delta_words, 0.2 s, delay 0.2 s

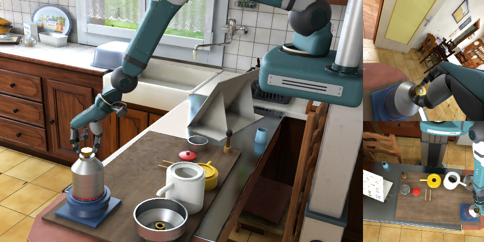R -250 528 993, 0 100 0, -99 0 -16, 18, tips 15 22 124, 15 65 125, 7 44 63. Camera 750, 2 39 92, 100 -6 0

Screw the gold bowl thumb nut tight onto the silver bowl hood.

R right 0 tipaway 0 open 7t491497500i509503500m500500502
